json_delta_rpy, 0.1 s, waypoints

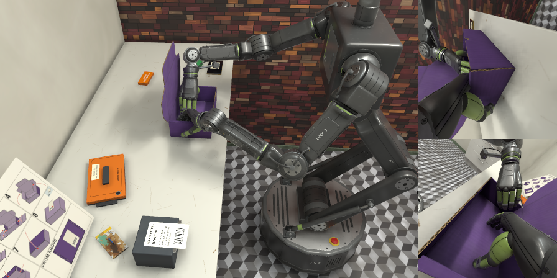R 595 -39 816, 3 1 -100, -3 100 1, 88, tips 16 -4 124, 21 98 125, 5 99 125, -13 99 121, -27 98 106. L 607 120 831, 71 3 -71, -4 100 0, 17, tips 14 -32 123, 20 -64 124, 4 -64 124, -13 -66 122, -28 -66 109. Base. Camera 378 1098 1711, 10 -73 -68, -99 -11 -2

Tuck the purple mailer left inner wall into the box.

{"right": {"position": {"x": 0.0, "y": -1.3, "z": -6.0}, "rotation": {"roll": -0.7, "pitch": 0.1, "yaw": 0.7}, "grip": 0.90, "thumb": {"thumb_x": -0.3, "thumb_y": 1.0, "thumb_z": 0.3}, "index": {"index_x": -0.3, "index_y": -0.6, "index_z": 0.4}, "middle": {"middle_x": -1.1, "middle_y": -0.6, "middle_z": 0.1}, "ring": {"ring_x": 0.0, "ring_y": 0.2, "ring_z": 0.0}, "little": {"little_x": -0.6, "little_y": 1.1, "little_z": -0.6}}, "left": {"position": {"x": -0.8, "y": 0.6, "z": -1.4}, "rotation": {"roll": 0.0, "pitch": 0.2, "yaw": 0.0}, "grip": 0.34, "thumb": {"thumb_x": 0.8, "thumb_y": 8.3, "thumb_z": 0.9}, "index": {"index_x": 1.0, "index_y": -7.0, "index_z": 1.0}, "middle": {"middle_x": 0.0, "middle_y": -5.8, "middle_z": 0.1}, "ring": {"ring_x": 0.1, "ring_y": -5.1, "ring_z": -0.1}, "little": {"little_x": 0.0, "little_y": -7.0, "little_z": 0.0}}, "base": {"forward": -0.1, "left": -0.2, "turn_left": 0.0}}
